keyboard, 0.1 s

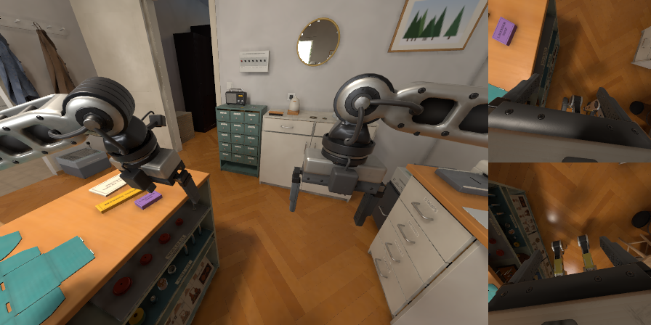R 159 239 237, 0 100 0, 95 0 -30, 110. L -164 235 292, 10 94 33, 95 0 -30, 110. Base. Head 17 29. Camera 435, 0 48 88, 100 0 0

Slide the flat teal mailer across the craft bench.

B -3 0 0.0
